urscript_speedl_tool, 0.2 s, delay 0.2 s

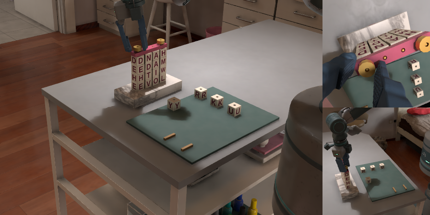R -48 496 1333, 19 98 3, 98 -19 12, 33. Base. Camera 679, 1 47 88, 100 -2 0

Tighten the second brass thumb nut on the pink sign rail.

speedl(in_tool([0.006, -0.009, 0.000, 0.01, 0.03, -0.14]), a=5)
rq_move(215)
set_base([0.000, 0.000, 0.00])
